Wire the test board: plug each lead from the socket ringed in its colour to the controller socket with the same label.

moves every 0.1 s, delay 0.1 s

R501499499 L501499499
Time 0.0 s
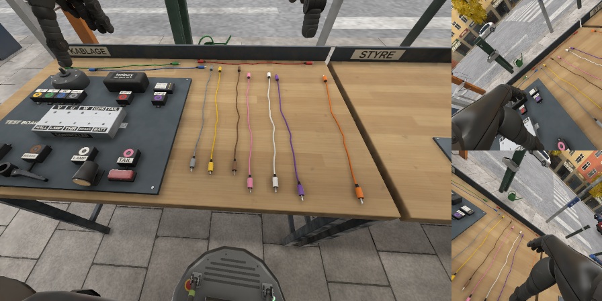C555 R525521321500600500512500599096t515488623i521606624m504606625r487607622l472604602e594500274 L443534330500600500488500401096t515512623i521394624m504394625r487393622l472396602e380525275

Lm500502500
Li498500500m500519499r500511501l500502501
Li496500500m500544485r500542494l502524507
Li495500500m501555462r502564467l506554496
Lm502542456r503552448l507561468
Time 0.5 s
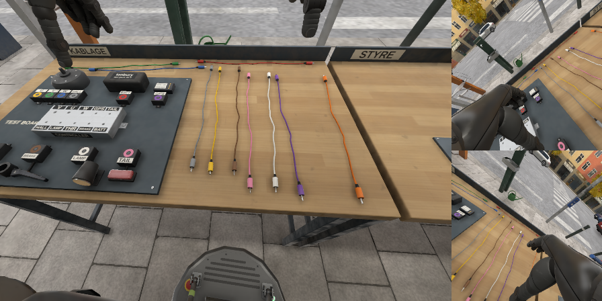C555 R525521321500600500512500599096t515488623i521606624m504606625r487607622l472604602e594500274 L443534330500600500488500401086t515512623i518395624m504427618r487422620l473410608e380525275

Li498500500m502518468r502524456l504538454
Ll502512463
Lm501501494r500500495l500500483
Lm500500496r500499495
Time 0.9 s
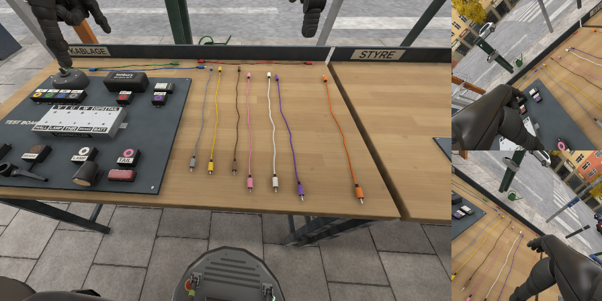C555 R525521321500600500512500599096t515488623i521606624m504606625r487607622l472604602e594500274 L443534330500600500488500401072t515512623i516395624m506456578r490460571l478461563e380525275

Rm500498500 Lr500499496
Ri498500500m500481499r500489501l500498501 Lm500500498
Ri496500500m500456485r500458494l502476507 Lr500500499
Ri495500500m502444462r502436467l506446496
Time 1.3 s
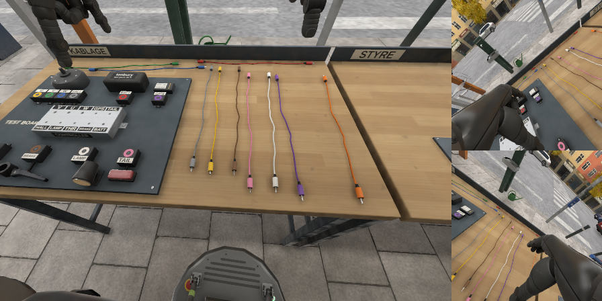C555 R525521321500600500512500599096t515488623i520606624m504595625r487600622l472602603e594500274 L443534330500600500488500401072t515512623i516395624m506456574r490459567l478461560e380525275

Rm502458456r503449447l507439468
Ri498500500m502482468r502476456l504462454
Rl502488463
Rm500499494l500500483
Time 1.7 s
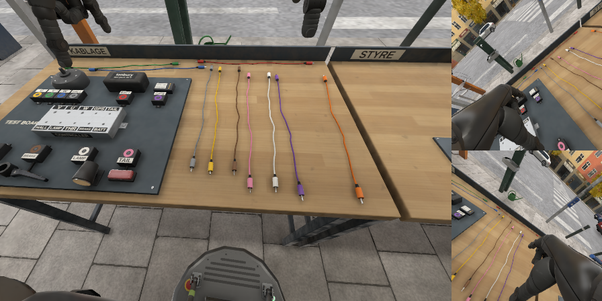C555 R525521321500600500512500599071t515488623i516604624m506544580r490540572l478538570e594500274 L443534330500600500488500401072t515512623i516395624m506456574r490460566l478461560e380525275

Rm500500496r500501495l501500494
Rr500500498 B500502500
Rm500500498r500500498 B502507500
Rr500500498 B504515501
